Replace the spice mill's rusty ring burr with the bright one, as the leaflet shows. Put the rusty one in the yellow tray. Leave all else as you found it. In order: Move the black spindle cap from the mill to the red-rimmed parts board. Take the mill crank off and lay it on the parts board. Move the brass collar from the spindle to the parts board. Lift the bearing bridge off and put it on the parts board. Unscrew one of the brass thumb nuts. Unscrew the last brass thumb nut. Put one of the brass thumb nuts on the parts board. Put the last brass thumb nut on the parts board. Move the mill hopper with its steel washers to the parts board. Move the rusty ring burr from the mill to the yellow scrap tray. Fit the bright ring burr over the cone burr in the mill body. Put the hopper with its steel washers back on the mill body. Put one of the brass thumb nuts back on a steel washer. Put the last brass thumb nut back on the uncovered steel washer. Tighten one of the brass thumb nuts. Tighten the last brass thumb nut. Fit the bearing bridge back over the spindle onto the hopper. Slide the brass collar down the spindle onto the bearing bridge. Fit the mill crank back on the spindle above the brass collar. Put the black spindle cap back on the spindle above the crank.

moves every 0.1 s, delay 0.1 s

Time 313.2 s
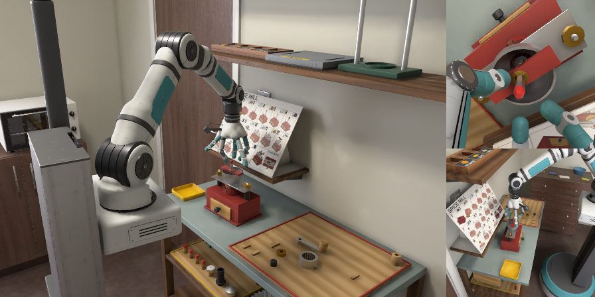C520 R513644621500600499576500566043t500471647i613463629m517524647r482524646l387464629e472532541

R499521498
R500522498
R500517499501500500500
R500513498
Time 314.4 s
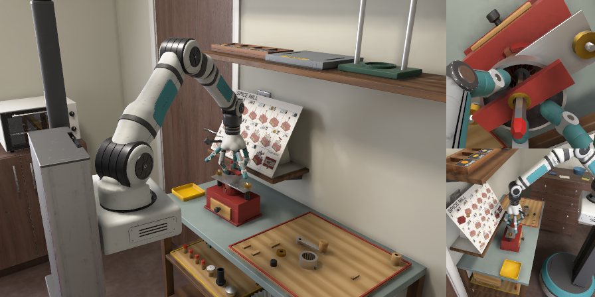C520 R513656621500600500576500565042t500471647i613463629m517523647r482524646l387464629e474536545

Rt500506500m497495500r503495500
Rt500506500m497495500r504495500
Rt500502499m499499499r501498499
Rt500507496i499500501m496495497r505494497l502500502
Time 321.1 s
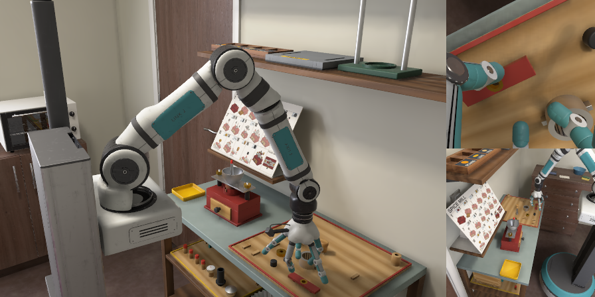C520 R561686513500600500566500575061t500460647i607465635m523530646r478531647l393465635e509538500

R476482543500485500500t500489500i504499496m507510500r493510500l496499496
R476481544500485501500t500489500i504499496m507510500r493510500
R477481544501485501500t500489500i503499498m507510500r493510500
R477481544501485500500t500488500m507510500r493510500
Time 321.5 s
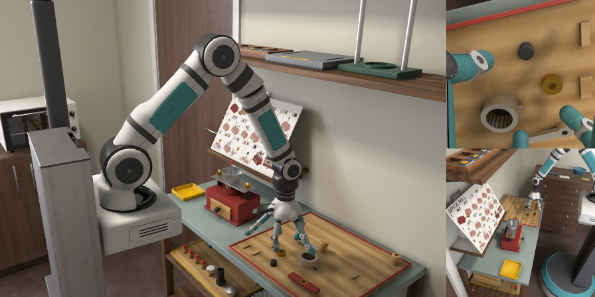C520 R551678532500600499547500588089t500447647i609464632m531542647r470542647l393466635e500531509

R476481544500485500500t500488500i503499497m507510500r492510500
R476482544500485500500t500488500m507510500r493510500
R477482543501485501500t500489500m507510500r493510500
R477481543501485501500t500489500m507510500r493510500
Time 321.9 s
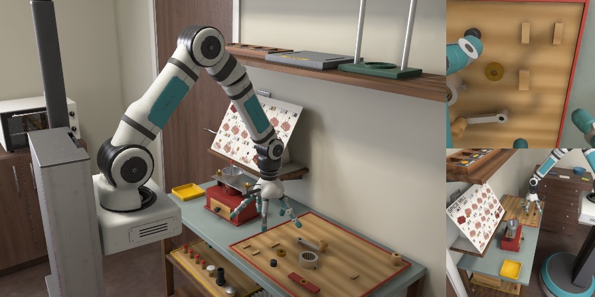C520 R541670552501600499525501597118t500432647i612463629m539553647r461554647l393466635e490527517

R477481543501485501500t500489500m507510500r493510500
R477481543501485500500t500488500m507510500r493510500
R478481543500485500500t500488499m507510499r493510499
R478481543500485501500t500490499m507509499r494509499
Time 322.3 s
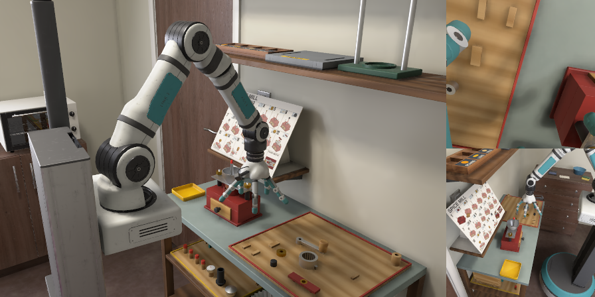C520 R529661574501600499499501600151t500416647i613463629m549567647r451567647l393466635e480524524

R478483541501486501500t500494500m504506500
R482486533501489500500
R487489522501492500500
R494494511501495500500
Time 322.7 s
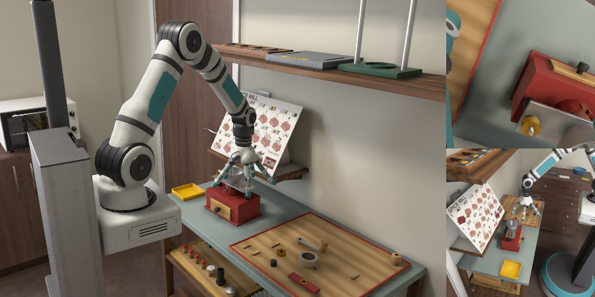C520 R522655589501600500483501599158t500409647i613463629m553573646r447573646l393466635e476524528

R498497502
R499499498500500501500
hold
hold
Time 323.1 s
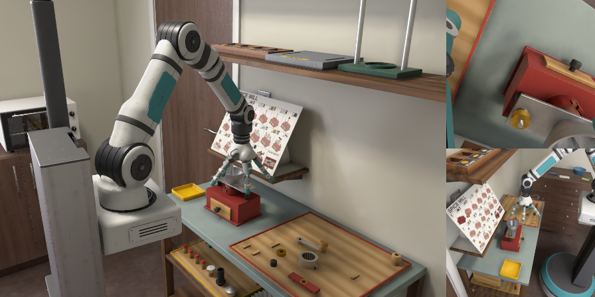C520 R521654591500600500480500598158t500409647i613463629m553573647r447573646l393466635e475525529

R500499499l494498494
Ri496501503l498499498
Ri488504509l506502504
Ri479507514l516505510
Ri477508514l519506510
Rl513504506
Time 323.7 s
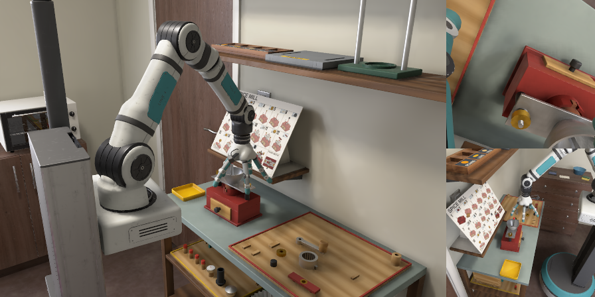C520 R521654591500600500480500598158t500409647i599468639m553573647r447573646l405469643e475525529

Rl507502502
Ri496501502
hold
R500500499
R500506499
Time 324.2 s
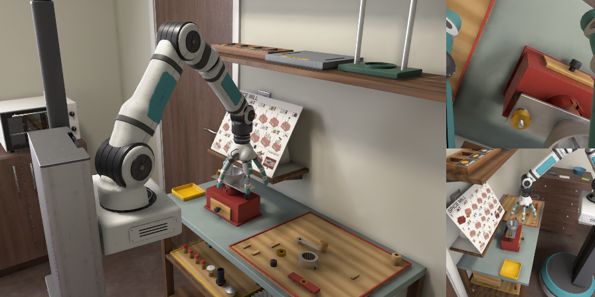C520 R521655591500600500480500598158t500410647i586472646m553573647r447573646l415472647e475525529

R499512499
R499516498
R500518499
R500516499
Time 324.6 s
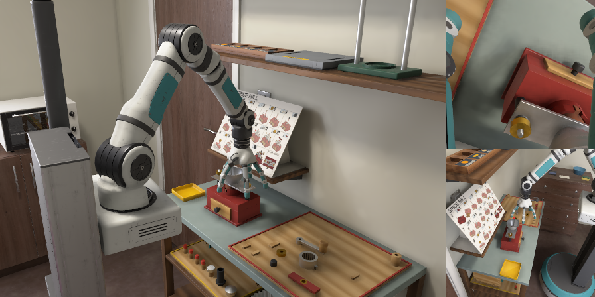C520 R521659591500600500480500598158t500410647i586472646m553573647r447573646l415472647e477527531

R498513498
R491507495
R484501490
R483498481
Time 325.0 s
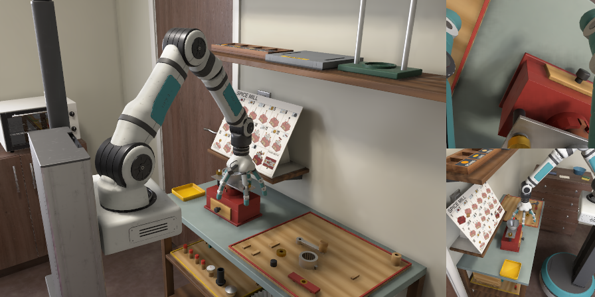C520 R520666590500600500480500598158t500410647i586472647m553573647r447574646l415472647e478529534

R486499472r502496502
R494499470r503491504
R503499475r503488506
R512499490r500494502
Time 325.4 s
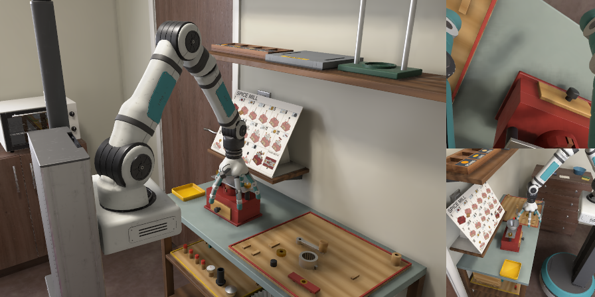C520 R514665580500600500480500598158t500410647i586472647m553573647r448574646l415472647e475524528

R517499505r500499500
R516499517r499501499
R513499524
R505499525r496509497
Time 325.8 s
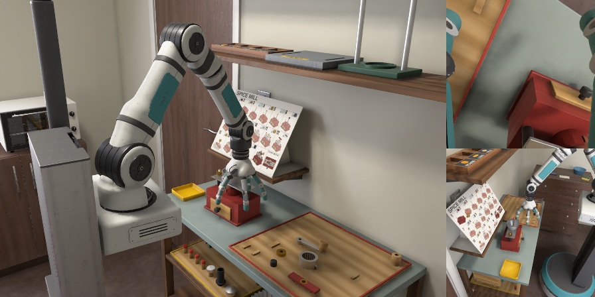C520 R520665582500600500480500598158t500410647i586472646m553573647r450565649l415472647e478526529

R495499521r496514496
R486498508r498513496
R482499494r501508498
R483499481r502502500
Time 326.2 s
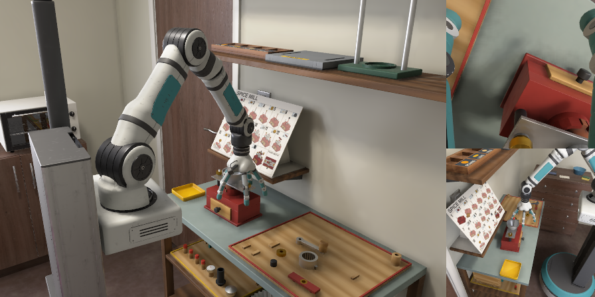C520 R520665590500600499481500598158t500410647i586472647m553573647r445574646l415472647e478529533

R487499473r504498502
R494499472r505491504
R503499476500501500500r506488506
R512499490r501490503
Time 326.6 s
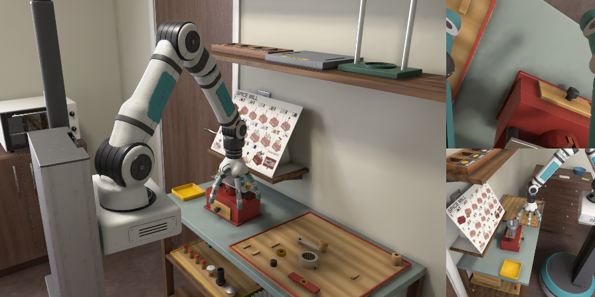C520 R514665581500600500479500598158t500409647i586472647m553573647r448580644l415472647e475524529

R517499504r500497501
R516499517r498499500
R513499524
R505499525r494509497
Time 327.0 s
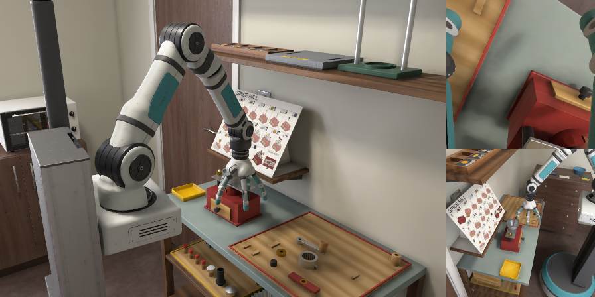C520 R521665583500600500481500598156t500410647i586472647m553573647r452561650l415472647e479527531

R496500521r494515495
R486499509r496515495
R481498495r500509496
R483498481r502504499
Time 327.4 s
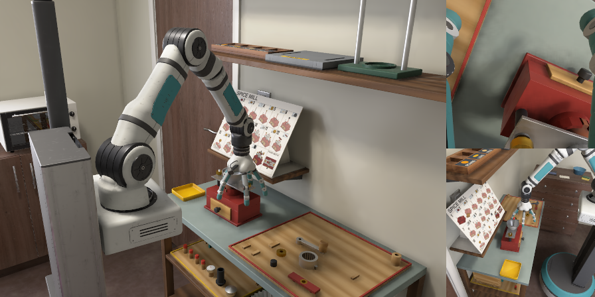C520 R520665590500600500481500598158t500410647i586472647m553573647r444573646l415472647e478529533

R487499473r505500501
R494500472r506493504
R503499476r507488506
R513499489r501489504
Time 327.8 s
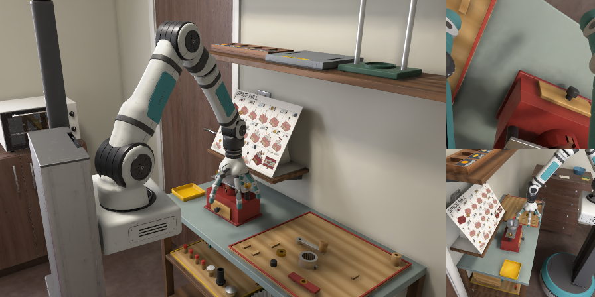C520 R514665581500600500480500598158t500409647i586472647m553573647r448583643l415472647e475524529

R517499504r500495502
R516499517r498498501
R512499524
R505499525r493509497
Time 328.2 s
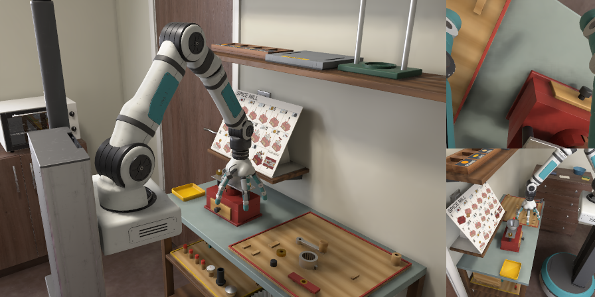C520 R520665581500600500480500598158t500410647i586472647m553573647r453565650l415472647e478526529

R496500522r494515495
R487499510r496516494
R481499495r500509496
R483498481r502505498
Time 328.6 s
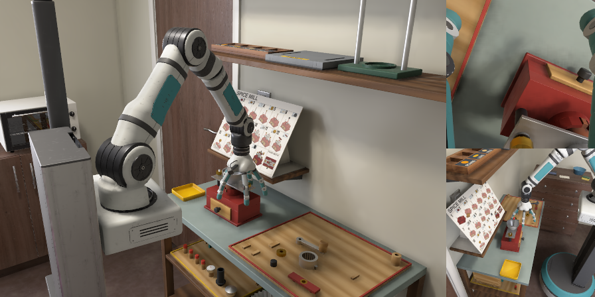C520 R520665590500600500481500598158t500410647i586472647m553573647r444573646l415472647e478529533

R487498473r504501501
R494499472r506494504
R503499476r507489506
R512500489r503487506
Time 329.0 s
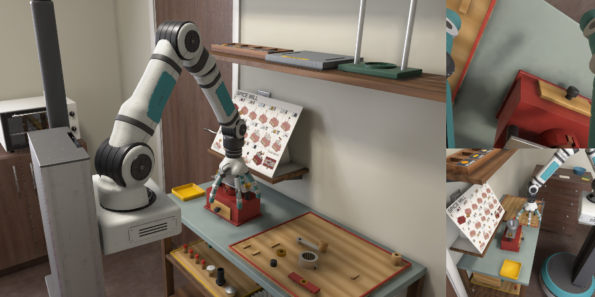C520 R514665581500600500480500598158t500409647i586472647m553573647r447585642l415472647e474524529

R517500504r500493503
R517499517r498496501
R513498524
R505499525r493508496
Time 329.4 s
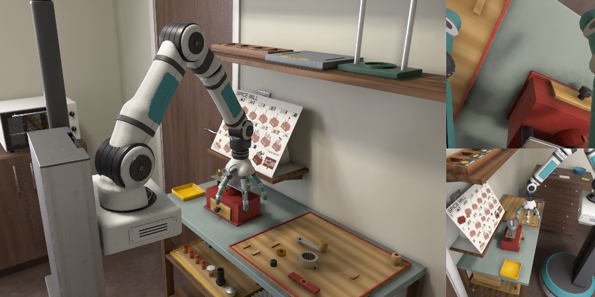C520 R520665582500600500480500598158t500410647i586472647m553573647r453565650l415472647e478526529

R497500522r493515495
R495499513r496517495
Rr501511497
R499498498r503502500
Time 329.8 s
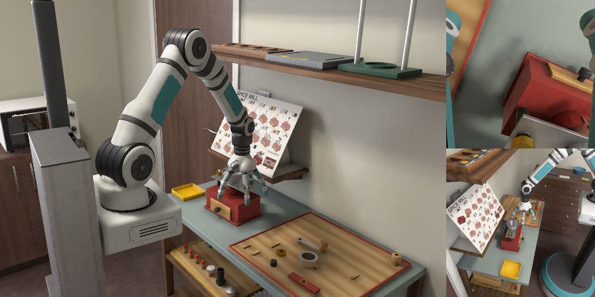C520 R521665591500600500481500598158t500410647i586472647m553573647r444574646l415472647e478529534

Rr503498501
Rr502496502
Rr501497501
R495499498
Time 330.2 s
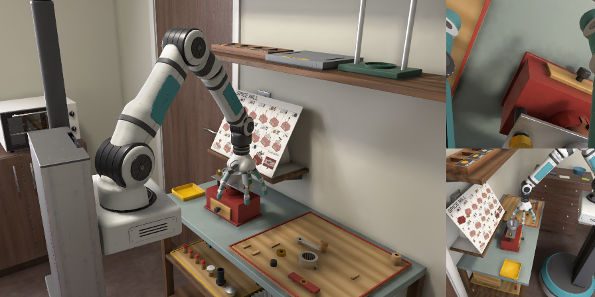C520 R521665590500600500481500598158t500409647i586472647m553573647r446574646l415472647e478529533

R488499494
R484499487
R484499477
R490499471r504494503
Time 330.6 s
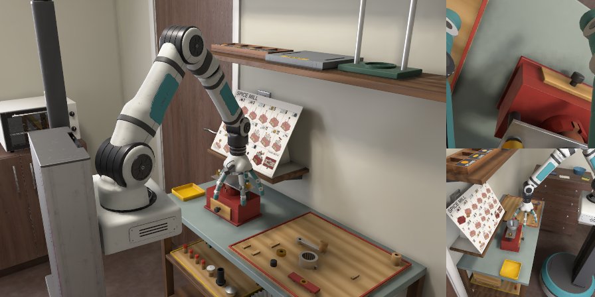C520 R516665588501600500480500598158t500409647i586472647m553573647r444580643l415472647e475526531

R498499471r504488506
R508499482r503489505
R515499497r500496502
R517499511r499500500
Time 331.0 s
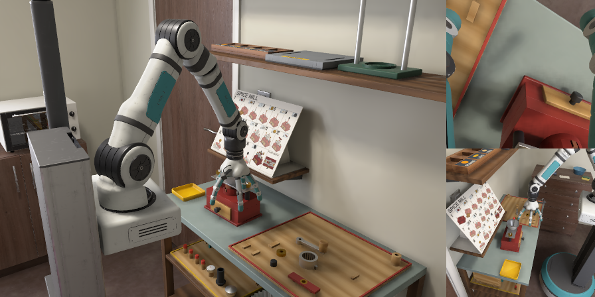C520 R516665579500600500480500598158t500409647i586472647m553573647r448572647l415472647e475524527

R515499521
R509499525r497505497
R501499524r496512495
R491499515r496514495
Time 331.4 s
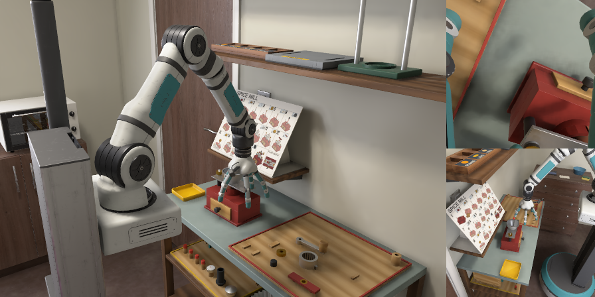C520 R522665586500600500481500598158t500410647i586472647m553573647r447561650l415472647e479528531

R483499502r499511496
R482498488r501506498
R484498476r503501501
R490499472r505496503
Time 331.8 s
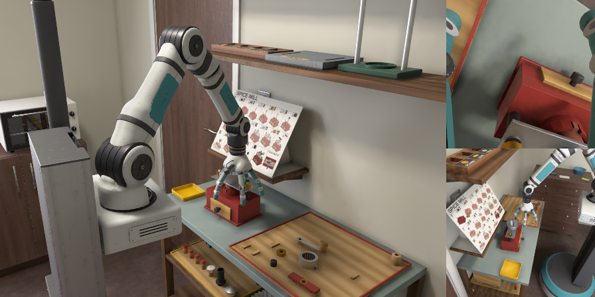C520 R517665588500600500481500598158t500410647i586472647m553573647r443579643l415472647e476527532

R499499472r506489506
R508499482r504486506
R515499497r501492503
R517500511r499498501
